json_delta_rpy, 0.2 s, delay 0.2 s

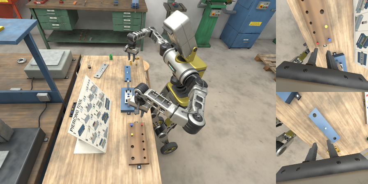R 289 -363 163, 1 0 -100, 72 -69 0, 33. L 419 219 176, 0 1 -100, 70 -71 0, 29. Base. Camera 631 694 921, -26 -64 -73, -95 32 5

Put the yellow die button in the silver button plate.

{"right": {"position": {"x": -29.2, "y": -36.9, "z": -4.9}, "rotation": {"roll": -0.2, "pitch": -0.4, "yaw": -3.9}}}
